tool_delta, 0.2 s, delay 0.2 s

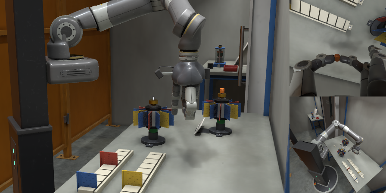R 133 291 1123, 1 100 0, -2 0 100, 12, tips 0 -20 157, 30 100 175, 0 15 160, -30 100 174. Base. Camera 1296, 0 20 98, 100 0 0

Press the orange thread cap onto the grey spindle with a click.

R531571446500501490488t500507497i500499500m500487494r500495502 B500500500
